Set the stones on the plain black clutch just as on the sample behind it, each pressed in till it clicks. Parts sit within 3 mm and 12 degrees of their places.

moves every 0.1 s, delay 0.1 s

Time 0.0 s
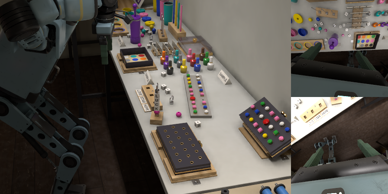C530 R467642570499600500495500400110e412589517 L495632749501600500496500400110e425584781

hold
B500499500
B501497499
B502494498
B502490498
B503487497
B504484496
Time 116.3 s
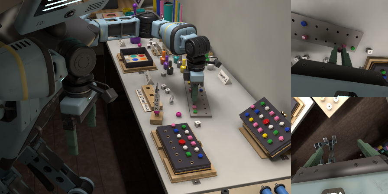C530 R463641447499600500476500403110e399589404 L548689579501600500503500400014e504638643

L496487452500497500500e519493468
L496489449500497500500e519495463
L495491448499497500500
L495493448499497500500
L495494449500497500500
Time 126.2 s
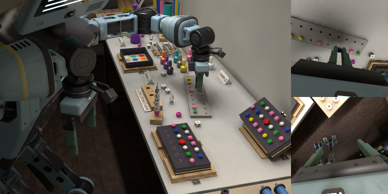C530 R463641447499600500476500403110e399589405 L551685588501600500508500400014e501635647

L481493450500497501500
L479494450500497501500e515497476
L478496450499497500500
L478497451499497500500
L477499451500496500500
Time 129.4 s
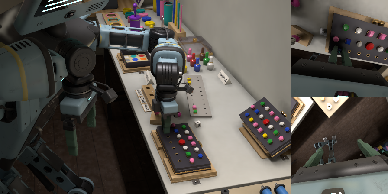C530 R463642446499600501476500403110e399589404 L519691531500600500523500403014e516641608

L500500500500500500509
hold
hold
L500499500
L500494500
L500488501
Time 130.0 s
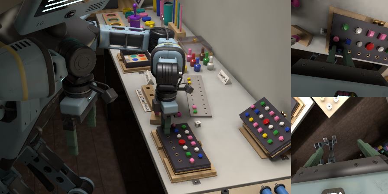C530 R463641447499600501476500403110e399589404 L519691531500600500523500403023e516641608

L502482504500501500500e501486503
L505479510e500485509
L511477523500502500500
L515478535500503500500
L518482544500503500500
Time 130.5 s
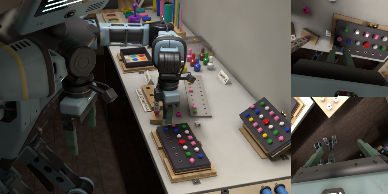C530 R463642446499600501476500403110e399589404 L522681538501600500521500402023e515634616

L518487547500503500500
L518491549
L517493550501503500500e483495541
L516497551501503500500e481496539
L516499551500503500500e480498535
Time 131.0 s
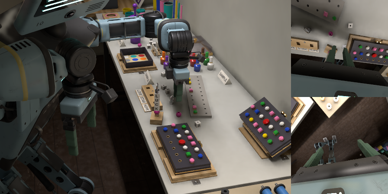C530 R463642447499600501476500403110e399589404 L532675563501600500515500401023e507632638

L516502551500503500500e479500533
L516504551e478501531
L514506551501502500500e478502528
L513507551500503500500e477501527
L512509551500503500500
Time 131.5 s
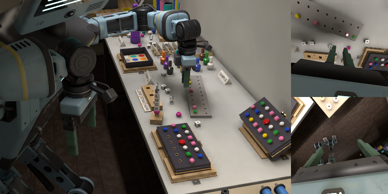C530 R463641447499600501476500403110e399589404 L541676591501600500511500401023e495633655

L511510550500503500500
L510512550501503500500
L509514551501503500500
L508516550500503500500
L507517549500502500500
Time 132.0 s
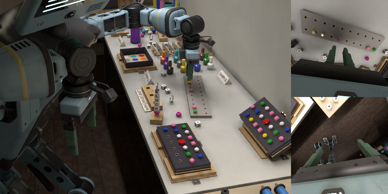C530 R463642446499600501476500403110e399589405 L547683618500600500505500400023e484635665

L504517545501502500500
L502516539501503500500e486498509
L500512528500503500500
L499508517
L499505508
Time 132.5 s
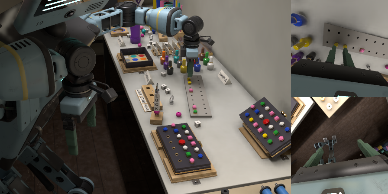C530 R463641447499600501476500403110e399589404 L549691638500600500500500400023e478635670

hold
hold
L500507499
L501514500
L501515500
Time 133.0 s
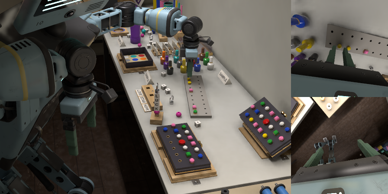C530 R463642447499600501476500403110e399589404 L548694639500600500500500400023e478635670

L500512500
L500508500
L500505500
hold
hold
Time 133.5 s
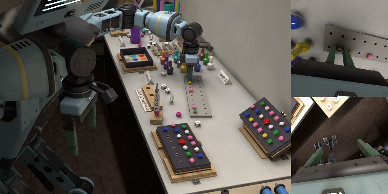C530 R463642447499600501476500403110e399589404 L549698639500600500500500400023e478636669

L500500500500500500477
hold
hold
hold
L500499500
L500493500
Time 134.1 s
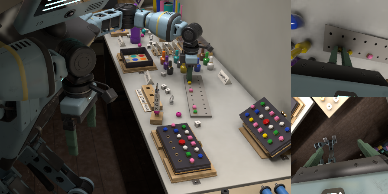C530 R463642447499600501476500403110e399589404 L549698639500600500500500400014e478636669

L500487499
L500484495
L500484488500499500500
L499484474500498500500
L497485461500497500500
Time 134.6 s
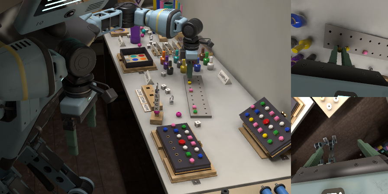C530 R463642447499600501476500403110e399589404 L548691635500600500502500400014e479635669

L496487451500497500500
L495489447500497500500e521498485
L494491446500498500500e521497484
L492492446500498500500e523498481
L492493445500497500500
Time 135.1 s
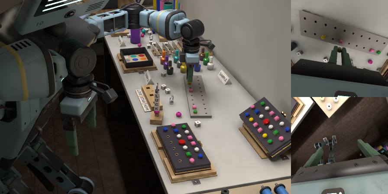C530 R463641447499600500476500403110e399589405 L545685609500600501506500400014e490635660

L491494445499497500500
L491495446499497500500
L490496446500497500500
L490497446500497500500e524499468
L489498446e523499465
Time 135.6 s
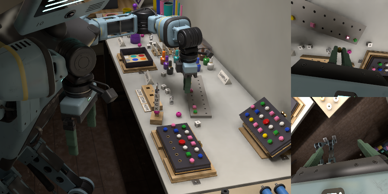C530 R463641447499600500476500403110e399589405 L539682579501600501512500401014e503635644

L488498446499498500500e522500462
L487500446499497501500e520502461
L486500447500497500500e518502459
L485501447500497500500e516501457
L483502447500497500500e514501454
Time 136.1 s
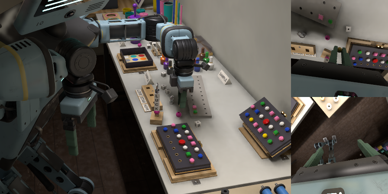C530 R463641447499600500476500403110e399589405 L532682551500600501517500401014e513636622

L483503448499497500500e510503456
L482504452499498500500e507502458
L483505459499498500500
L486505471500498500500
L491503482500498500500
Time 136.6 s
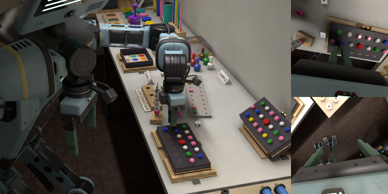C530 R463642446499600500476500403110e399589404 L522684526500600500522500402014e516637601

L496501492
L499500498
hold
hold
L500507500
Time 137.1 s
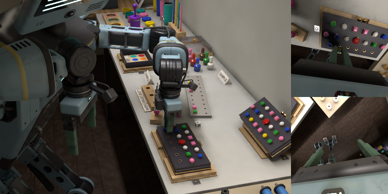C530 R463642447499600501476500403110e399589404 L521684523500600500523500403014e516637599

L500512500
L500513500
L500510500
L500510500
L500510500
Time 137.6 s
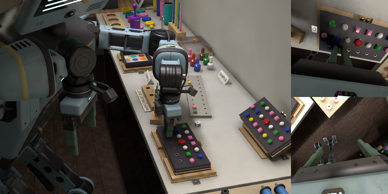C530 R463642447499600501476500403110e399589404 L520690523500600500523500403014e516641599

L500510500
L500512500
L500513500
hold
hold
L500506500
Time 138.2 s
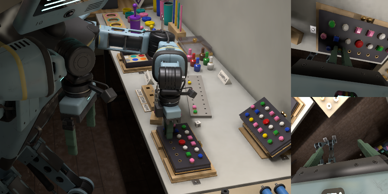C530 R463641447500600500476500403110e399589404 L520691523500600500523500403014e516642599

L500501500
L500500500
L500500500500500500510
L500500500500500500509
hold
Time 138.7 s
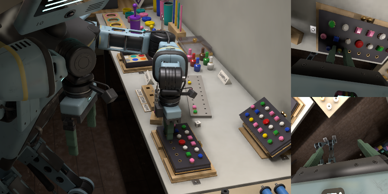C530 R463641447499600501476500403110e399589404 L521691523500600500523500403024e516642599

hold
L500498500
L500493500
L500488501
L503486505e501489505
L507486512500501500500
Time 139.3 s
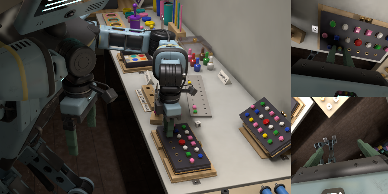C530 R463642446499600501476500403110e399589404 L521687523500600500523500403023e516639600

L513488526500503500500
L518490538500504500500
L521493546500503500500
L521495549500503500500
L520497551500503500500e489495543
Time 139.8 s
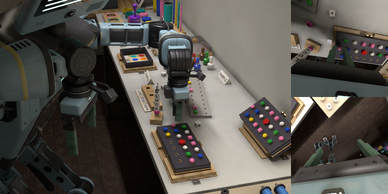C530 R463642447499600501476500403110e399589404 L531682543500600500517500402023e514637618

L520498552500504500500
L519499552501504500500
L518500552501503500500
L516502553500503500500
L515503553500503500500e480498534
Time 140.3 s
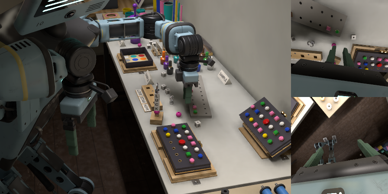C530 R463642446499600501476500403110e399589404 L541682571500600500511500401023e506636640

L514505553500503500500e479496532
L513507553500503500500
L511510553501504500500
L509511552501504500500
L506513548500503500500
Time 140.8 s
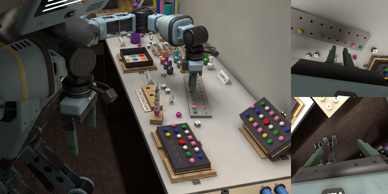C530 R463642447499600501476500403110e399589404 L548686599500600500504500400023e495636655

L503515542500503500500
L500512530500503500500
L499509518
L500504508501501500500
hold
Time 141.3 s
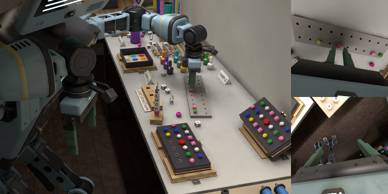C530 R463642447499600501476500403110e399589404 L549692614500600500500500400023e488637662

L500500499
hold
hold
hold
L500507500
L499513500
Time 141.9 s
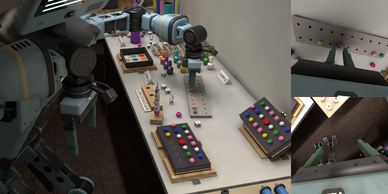C530 R463642447499600501476500403110e399589404 L549693613500600500500500400023e488637661

L499514500
L500512500
L500509500
L500505500
L500502500
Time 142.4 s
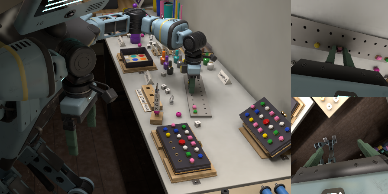C530 R463642447499600501476500403110e399589404 L549698613500600500500500400023e488639661

hold
L500500500500500500477
hold
hold
hold
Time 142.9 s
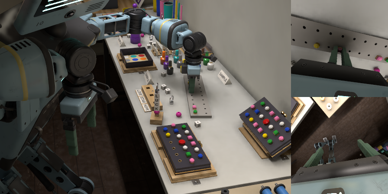C530 R463642447499600501476500403110e399589404 L549698613500600500500500400014e488639661

L500499500
L500494500
L500488500
L499484496e501492500
L498483491500498500500
L495484478500497500500
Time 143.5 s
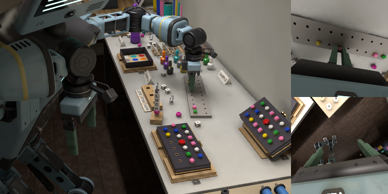C530 R463641447499600501476500403110e399589404 L548692612500600500501500400014e489637661

L492485466500497500500
L490486456500497500500
L489488451500497500500
L488490450500497500500e522497476
L487491449499497500500e522496474
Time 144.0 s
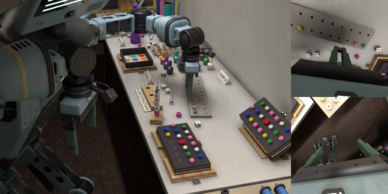C530 R463642447499600500476500403110e399589405 L542685589500600501507501400014e498636652

L487492449499497500500e522498471
L487494449500497500500e522500468
L488495448500497500500e521501466
L488497448499497500500e520500463
L488498449499497500500e518499462
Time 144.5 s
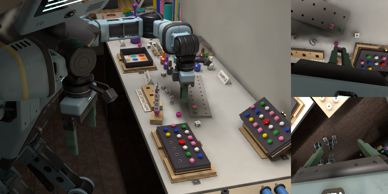C530 R463641447499600500476500403110e399589405 L535682561500600500513500401014e509636634

L487499449500497500500
L487499448500497500500
L488500448500498500500
L488502448499497500500
L488503449499497500500e506500455
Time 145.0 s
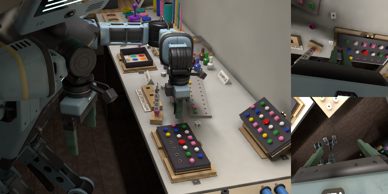C530 R463642447499600500476500403110e399589405 L528682534500600500518500402014e516636609

L489504454500497500500e504498456
L490504460500497500500
L492505471
L496503482499498500500
L498502492
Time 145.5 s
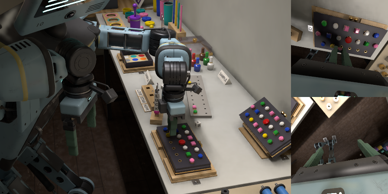C530 R463642446499600500476500403110e399589405 L523684515500600500523500403014e516637592

hold
hold
hold
L500507500
L500513500
L500513500
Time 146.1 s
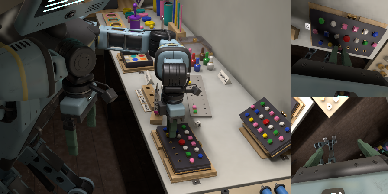C530 R463642447499600501476500403110e399589405 L522686515500600500523500403014e516638591

L500510500
L500510500
L500510500
L500511500
L500512500
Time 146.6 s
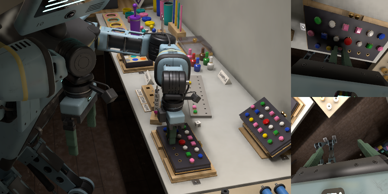C530 R463641447499600501476500403110e399589405 L522691515500600500523500403014e516641591

L500513500
hold
hold
L500506500
L500501500
L500500500
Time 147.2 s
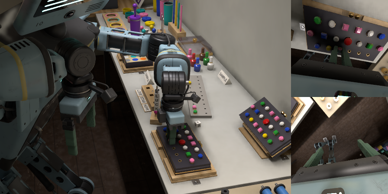C530 R463642447499600501476500403110e399589404 L522691515500600500523500403014e516641591

L500500500500500499510
L500500500500500499509
hold
hold
L500498500
